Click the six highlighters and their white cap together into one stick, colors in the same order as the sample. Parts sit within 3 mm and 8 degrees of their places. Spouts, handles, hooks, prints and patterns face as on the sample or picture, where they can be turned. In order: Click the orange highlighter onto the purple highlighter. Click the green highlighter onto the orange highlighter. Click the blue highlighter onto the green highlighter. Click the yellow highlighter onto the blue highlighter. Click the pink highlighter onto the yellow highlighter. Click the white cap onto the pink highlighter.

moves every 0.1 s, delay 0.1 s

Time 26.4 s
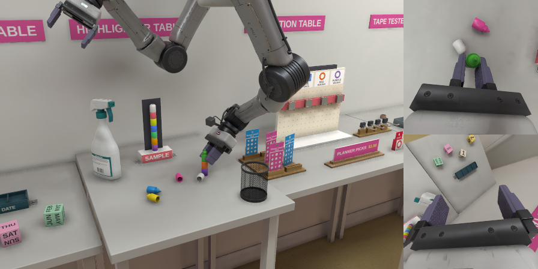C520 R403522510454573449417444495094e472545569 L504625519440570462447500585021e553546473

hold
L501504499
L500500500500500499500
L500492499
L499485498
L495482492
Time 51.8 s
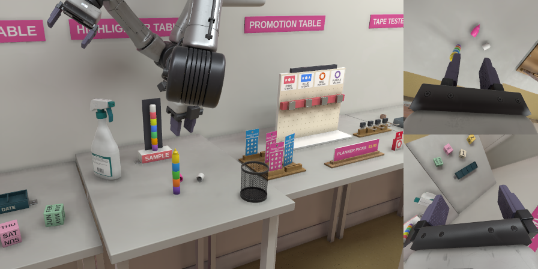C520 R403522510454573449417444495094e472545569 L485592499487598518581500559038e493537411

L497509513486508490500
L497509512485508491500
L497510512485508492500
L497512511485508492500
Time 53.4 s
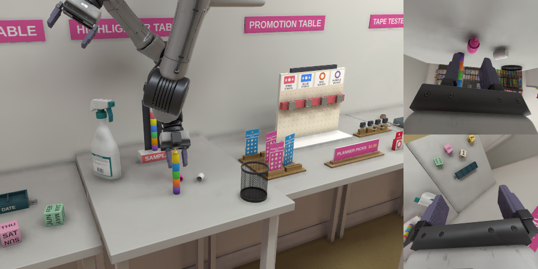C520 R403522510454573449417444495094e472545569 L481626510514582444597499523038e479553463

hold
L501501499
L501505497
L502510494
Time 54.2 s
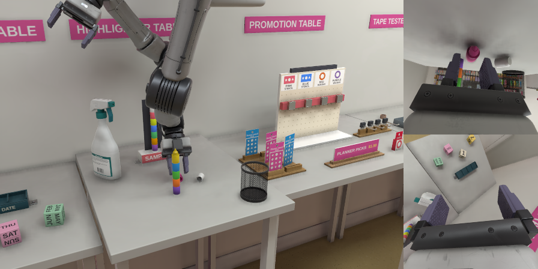C520 R403522510454573449417444495094e472545569 L482633507513582444597500523038e480553463

L501505498
hold
L500500500
L500500500500500500462
hold
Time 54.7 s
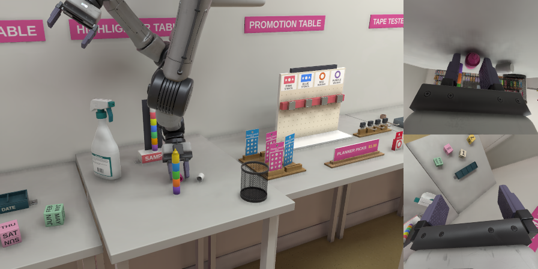C520 R403522510454573449417444495094e472545569 L482635506513582444597500523038e481553463

hold
hold
hold
hold
hold
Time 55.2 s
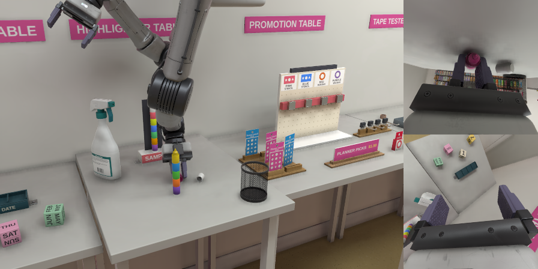C520 R403522510454573449417444495094e472545569 L482635506513582444597500523022e481553463

hold
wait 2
L500484500
L500467500501499500500
L500459498504495501500
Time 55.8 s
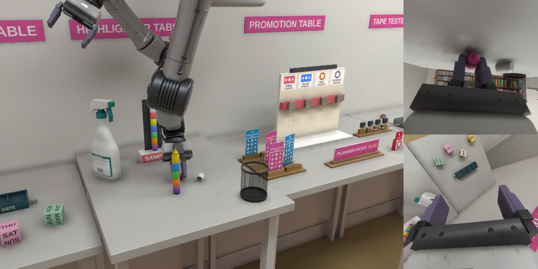C520 R404522510454573449417444495094e472545569 L482630506513582445597500523021e480553459

L501459498508491502500
L502466497510488504500
L501476496512487505500e504494468
L501482496512486505500
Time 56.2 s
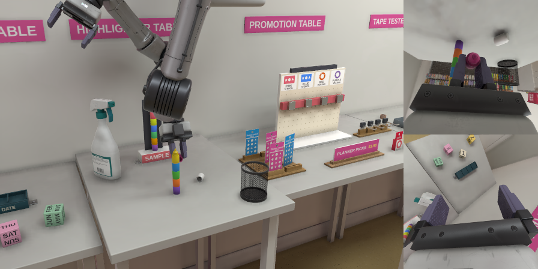C520 R403522510454573449417444495094e472545569 L483614505516589458593501537021e481550445

L501485496512486506500
L501487496512486507500
L502488496512486508500
L500489495511486508500
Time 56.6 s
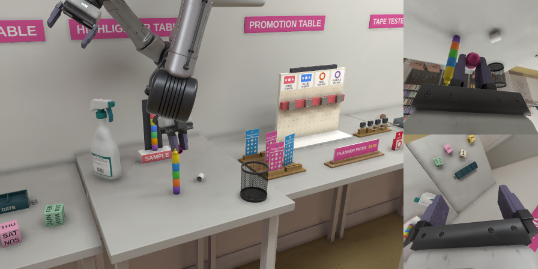C520 R403522510454573449417444495094e472545568 L483608504514596478583501555021e486548433

L500489495511487508500
L500489495511487509500
L500489495510486510500
L500490495509486510500
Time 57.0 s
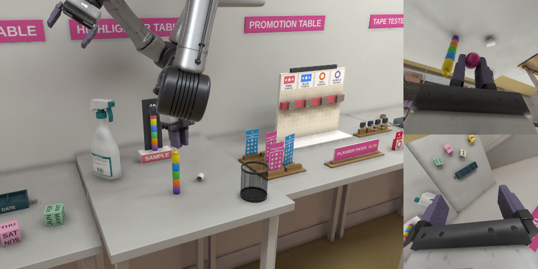C520 R403522510454573449417444495094e472545568 L483603502504600496570500571021e493544422

L500490495509486511500
L500490495508486512500
L499489494508487512500
L498489494507487512500
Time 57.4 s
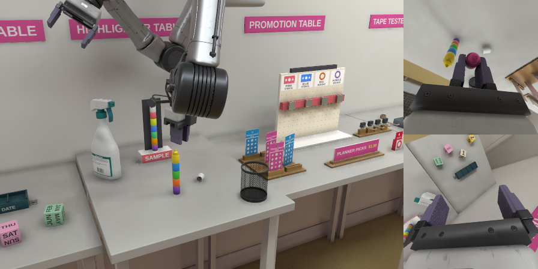C520 R403522510454573449417444495094e472545568 L483599499487599508554500584021e502540415

L499490493506486512500
L499490494506486513500
L499490494505487513500e518494493
L499490493504487513500e518495495
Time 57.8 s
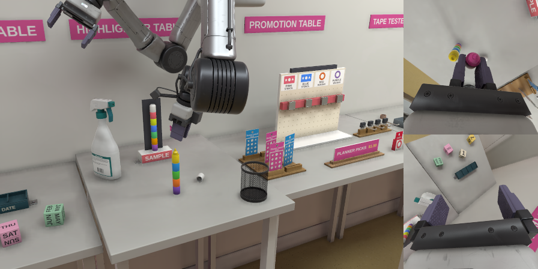C520 R403522510454573449417444495094e472545568 L482594497467594512535500594021e510538411

L499491492504486513500e520496497
L499492492503486514500e521498500
L499493493502486514500e520499503
L499494493501486514500
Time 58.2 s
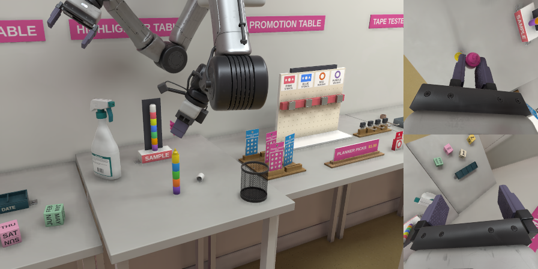C520 R403522510454573449417444495094e472545568 L482590493447584508515500599021e519536410

L499496493501486514500
L499499493500486514500
L499502493499486514500
L499508493499487514500
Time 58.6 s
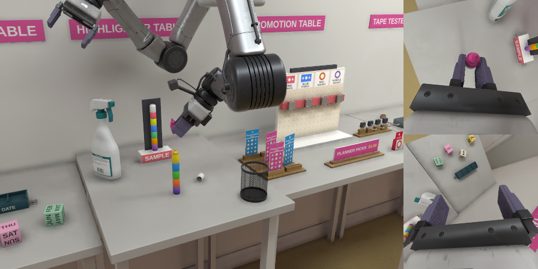C520 R403522510454573449417444495094e472545569 L481589490430572496494500600021e527538414

L500514494498487513500
L500518496498490510500
L500519499499494506500e501509513
L499513499
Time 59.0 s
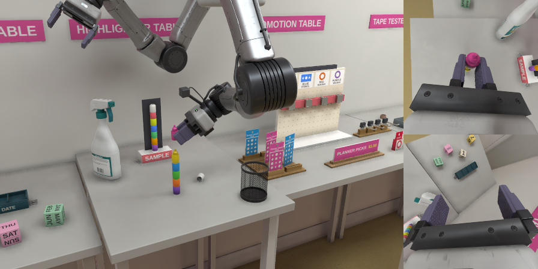C520 R404522510454573449417444495094e472545569 L481594488421559483479500598021e531540420

hold
L500500500500500500500
hold
hold
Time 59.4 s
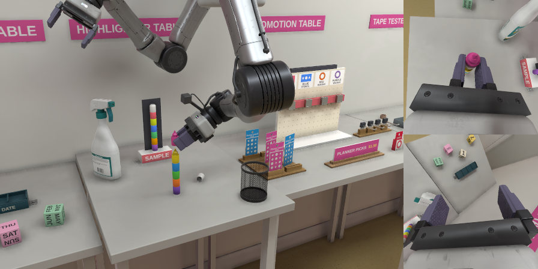C520 R403522510454573449417444495094e472545568 L481597488420557481477500597021e530542421

L500504499500500499500
L499508499
L498511500
L499512500
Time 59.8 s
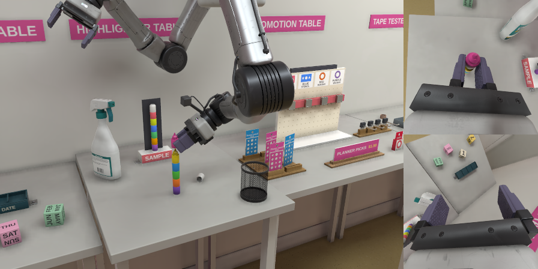C520 R403522510454573449417444495094e472545568 L481600488421558481477500597021e530542422

L500511500
L501510500
L500507501
L500506500
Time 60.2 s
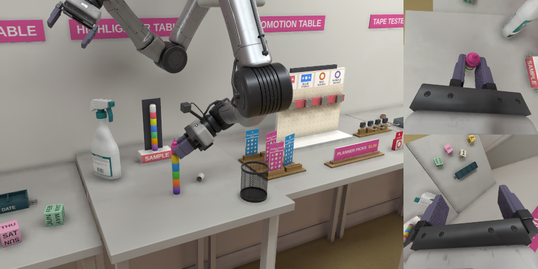C520 R403522510454573449417444495094e472545568 L481605488421558481477500597021e530543424

L500506499500500499500
L501507498500500497500
L501507499
L501507498
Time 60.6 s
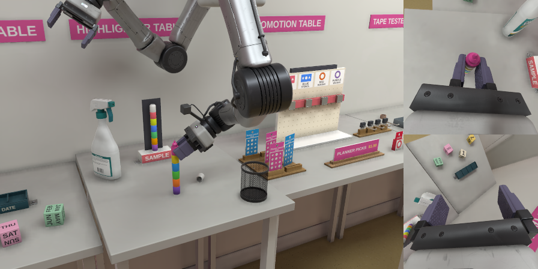C520 R403522510454573449417444495094e472545569 L481605488421558481476500597021e530543424

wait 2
L500504499500500499500
L500501500499500500510
L500500500499500500509
L499500499500500499500
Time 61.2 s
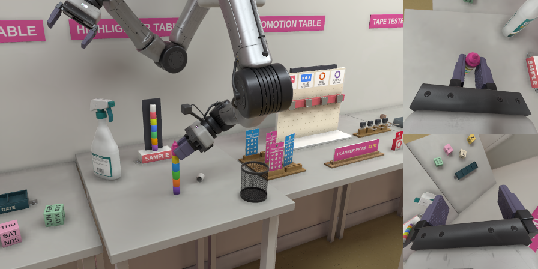C520 R403522510454573449417444495094e472545568 L481605488420557480476500597022e530544424

L499500499
L502498500500500500508
L511489503500500500500
L519480506500498499500e510496499
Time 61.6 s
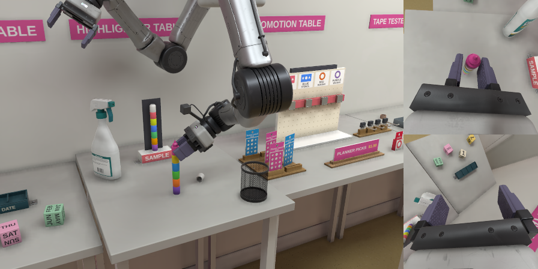C520 R403522510454573449417444495094e472545568 L481604488421558480476500597030e531543424

L521485508501493496500
L517495511502487494500
L512506513503484493500
L509513512503483493500
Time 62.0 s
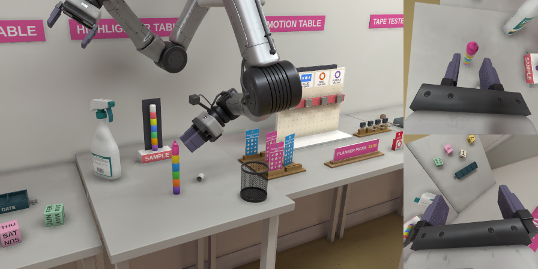C520 R403522510454573449417444495094e472545568 L489599491426562474467500594038e536543427

L507516512504483493500
L507517513504483493500
L507518513505483493500
L507518514505484493500e503507527
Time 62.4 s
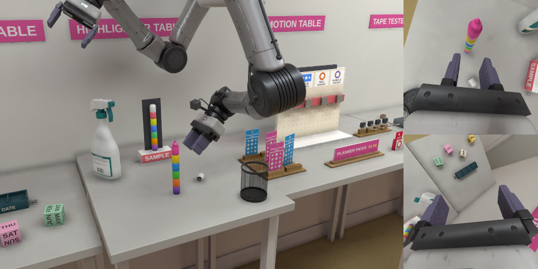C520 R403522510454573449417444495094e472545568 L493607497444572459442500581038e542548444

L507517514505484494500
L506516514506483494500
L507516514507483494500
L507516514507484495500
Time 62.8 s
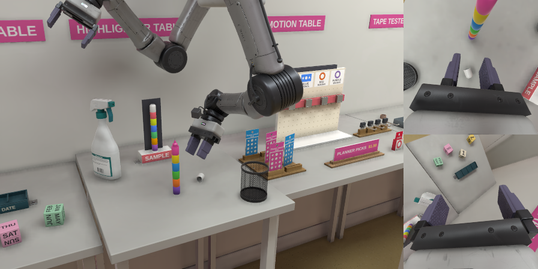C520 R403522510454573449417444495094e472545568 L496614503462580454423500564038e544550455

L507516513506484496500
L507516513507484496500
L506515512508484496500
L505515509507484497500e499501514
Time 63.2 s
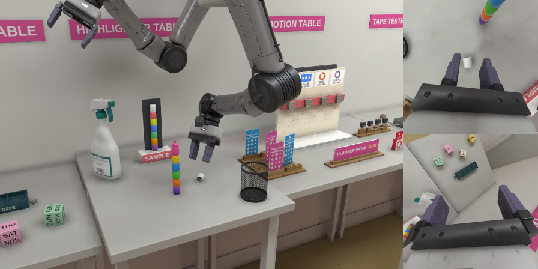C520 R403522510454573449417444495094e472545568 L499621509478587455410500544038e545550464

L503515505506487498500
L500513501504491498500
L500508499502496499500
L500503499501499500500
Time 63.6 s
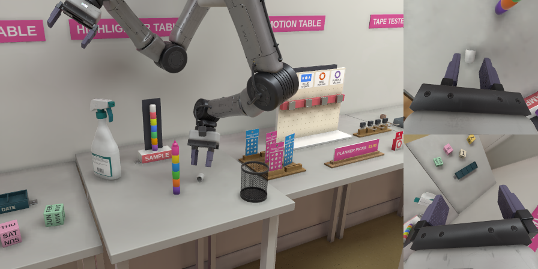C520 R403522510454573449417444495094e472545568 L500626511488590459404501528038e545550467

hold
hold
L499505499
L499510497
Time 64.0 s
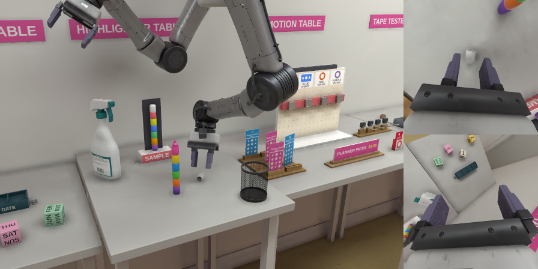C520 R403522510454573449417444495094e472545568 L500627511489591459404500527038e544550467

L498514495
L498516494
L498514495
L499509496
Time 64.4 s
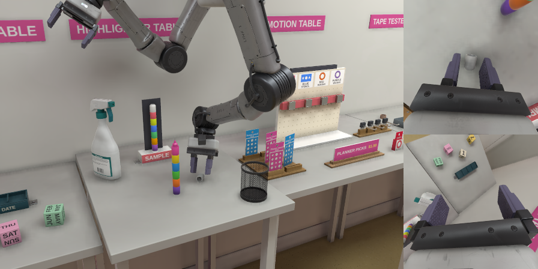C520 R403522510454573449417444495094e472545568 L499633509489591459404500528038e543551467

L500505498
hold
hold
L500499500500500500462
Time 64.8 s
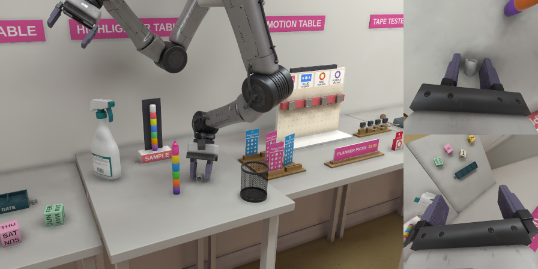C520 R403522510454573449417444495094e472545568 L499635508489591459404500528038e542552467

hold
L500500500
hold
hold
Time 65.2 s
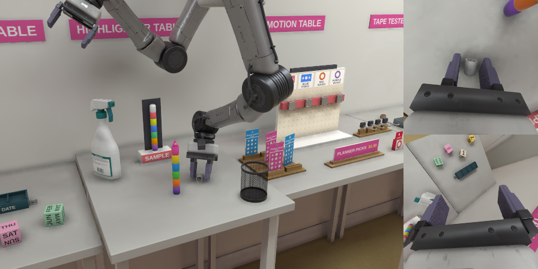C520 R403522510454573449417444495094e472545568 L499635508489591459404500528029e542551467

hold
hold
hold
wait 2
L500484500
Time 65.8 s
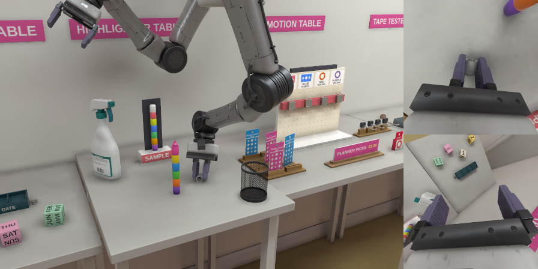C520 R403522510454573449417444495094e472545568 L499635508489591459404500528021e542551467

L500467500501500500500e512495489
L499456498505498499500e515492482
L497453497510497497500e516491479
L495459495515496496500e515491477
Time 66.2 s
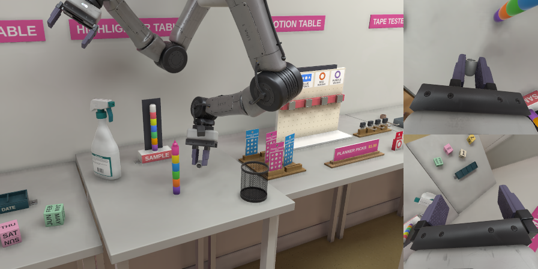C520 R403522510454573449417444495094e472545569 L498621507490593464403500526021e546549463

L494469494517496496500e511492477
L492475493518495496500e508492477
L492478493519495496500e506492477
L492480492519495497500e505492476
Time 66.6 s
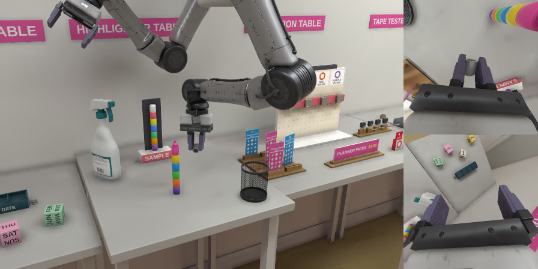C520 R403522510454573449417444495094e472545569 L495606505499600492402500519021e552545451

L492481492519495497500e503492476
L491481493519496498500e502492476
L491481493519496498500e501491476
L492481492518495498500e500490476
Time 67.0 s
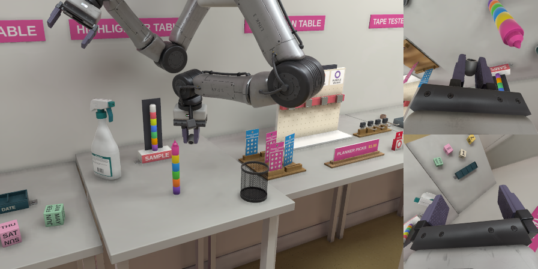C520 R403522510454573449417444495094e472545569 L492599502502599517401500513021e553542443

L491481492519495498500
L491482492519495498500
L491482492519495499500
L491483493519495500500
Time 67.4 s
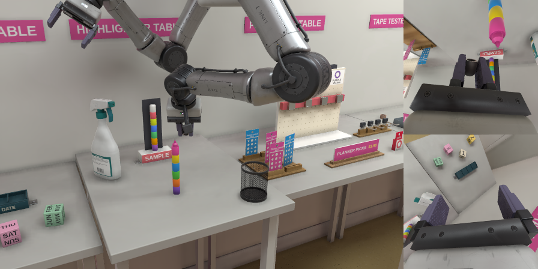C520 R403522510454573449417444495094e472545569 L487590498502588547400500504021e553536430

L491483493519495500500
L491484493519496500500
L492487493520496500500
L493490493520495500500
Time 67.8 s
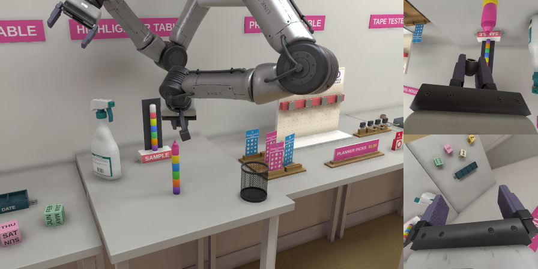C520 R403522510454573449417444495094e472545569 L484583495498571570400500498021e552531420

L493494493519495501500
L493502495519495501500
L493510496518496501500
L495517498514496502500
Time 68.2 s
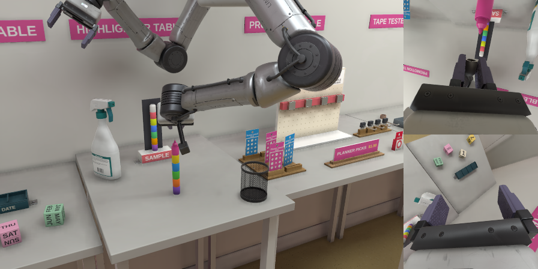C520 R403522510454573449417444495094e472545569 L481584492492549587400500491021e551529417

L498520499508497501500
L500514500504499500500
hold
hold
